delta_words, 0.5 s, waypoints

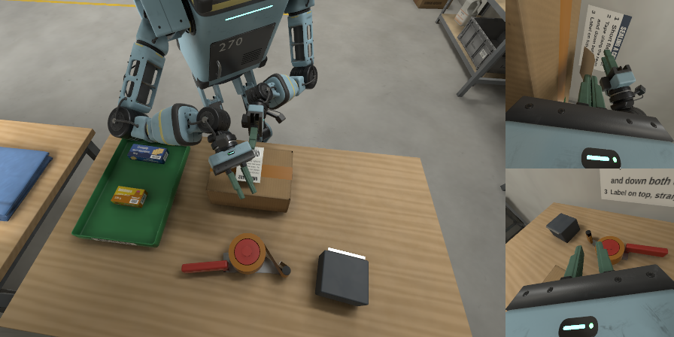R -23 557 281, 42 44 -79, -88 -2 -47, 24. L -11 592 458, -13 11 -98, -2 -99 -11, 0. Base. Camera 1520, -1 84 54, 100 1 0

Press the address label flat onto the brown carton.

R right 3 down 1 away 88 tipaway 12 ccw 32 tipleft 12 L right 1 tipaway 0 open 1 B500500500
